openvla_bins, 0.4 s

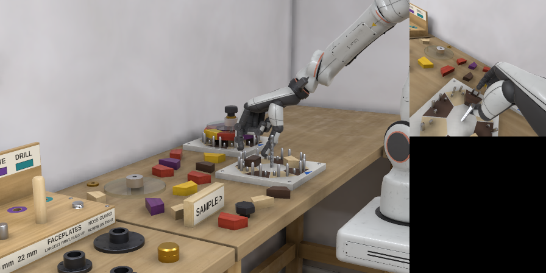R 140 31 1803, -22 97 8, -89 -23 40, 30, tips 21 34 177, 20 107 178, 9 62 100, -14 56 88, -31 56 80. Base. Camera 503, -1 -97 -22

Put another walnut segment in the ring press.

94 113 126 126 53 109 46 128 129 128 129 118 128 128 128 131 128 128 130 128 128 130 128 128 128
